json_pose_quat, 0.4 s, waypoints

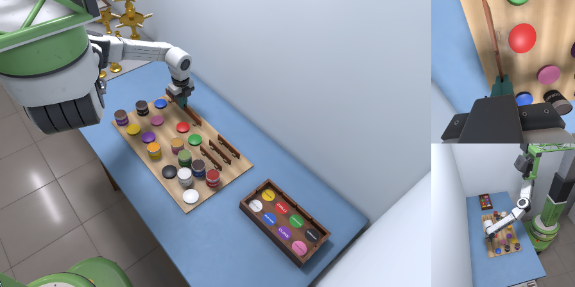R 771 314 59, 0 1 -100, -100 0 0, 4. Base. Camera 279 -462 935, 42 47 -78, 77 -64 3
{"arm": {"position": [0.771, 0.314, 0.059], "rotation": [0.002, -0.708, 0.706, 0.002], "gripper": 0.004}, "base": [0.000, 0.000, 0.000]}

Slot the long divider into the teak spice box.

{"arm": {"position": [0.767, 0.239, 0.087], "rotation": [-0.002, -0.708, 0.706, 0.000], "gripper": 0.000}}
